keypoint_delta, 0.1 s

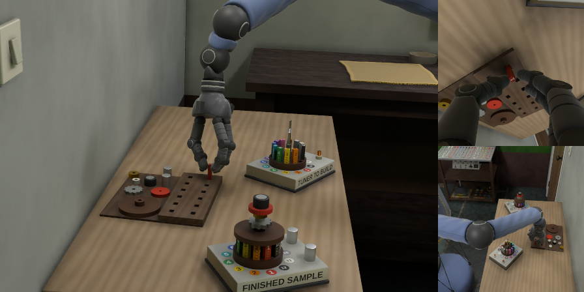R -4 654 1713, -3 95 -31, 73 -19 -65, 21, tips 0 -14 177, 15 20 178, -15 38 178. Base. Camera 718, 1 33 94, 100 -4 0

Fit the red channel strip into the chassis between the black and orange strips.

R500500500503498497497500503t500502500i500497501m500500500 B500500500
